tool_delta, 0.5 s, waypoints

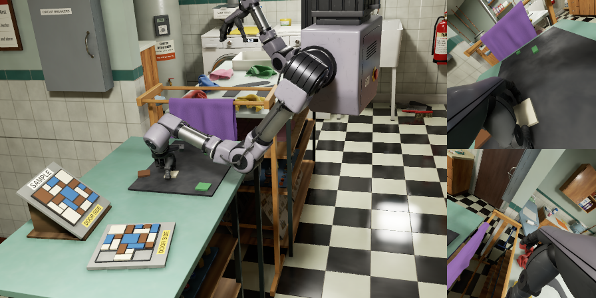R 19 381 2144, 0 100 0, -88 0 48, 96, tips 15 -12 123, 26 105 124, 5 106 125, -16 106 122, -40 102 103. L -255 774 1609, -1 100 0, -1 0 -100, 26, tips 15 -17 109, 23 -74 110, 5 -43 71, -11 -40 63, -27 -38 57. Base. Camera 783, -3 39 92, 100 7 0

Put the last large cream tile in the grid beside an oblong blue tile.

Rt500500500 L500502491500500500484t501491498i500508498m500500495r500499495l500499496
